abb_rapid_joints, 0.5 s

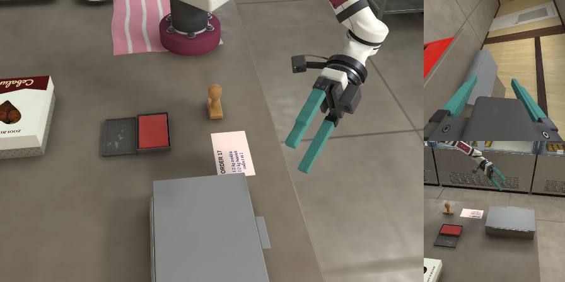R joints -77 60 68 -102 74 23, 340 518 173, 92 7 -39, 40 -17 90, 80. Camera 766 674 659, -54 -42 -73, -62 79 0
MoveAbsJ [-76.9,59.9,67.6,-101.6,74.1,22.6], vmax, fine, tool0;
g_MoveTo 80.0;

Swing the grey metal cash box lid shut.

Stop;
